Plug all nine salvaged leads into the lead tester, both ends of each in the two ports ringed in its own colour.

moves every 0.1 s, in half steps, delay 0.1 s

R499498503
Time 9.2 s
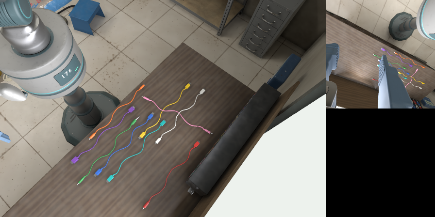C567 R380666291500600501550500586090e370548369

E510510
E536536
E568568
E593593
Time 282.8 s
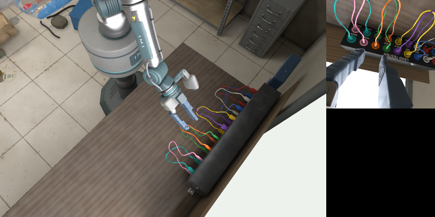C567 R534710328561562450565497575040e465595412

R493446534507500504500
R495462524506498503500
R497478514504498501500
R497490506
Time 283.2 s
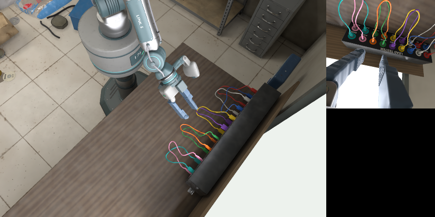C567 R532701333559566453565495576040e461590420

R499494504
hold
hold
hold
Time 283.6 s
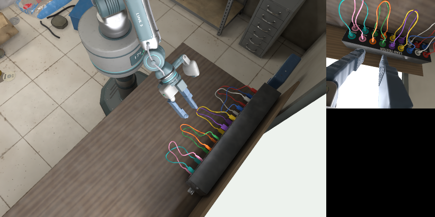C567 R532701333560566454565495576040e461590421

hold
R501496504
hold
hold
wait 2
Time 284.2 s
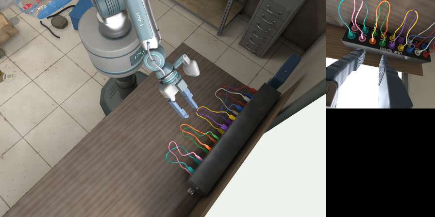C567 R533701333560566454565495576040e461590421

hold
hold
hold
hold
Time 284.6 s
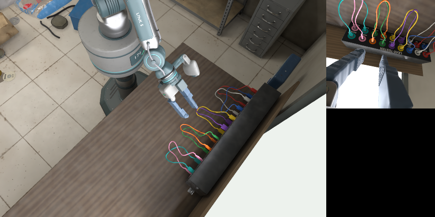C567 R533701333560566454565494576040e461590421

hold
hold
hold
hold
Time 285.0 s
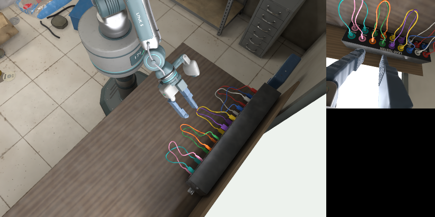C567 R533701333560566454565494576040e461590421

done
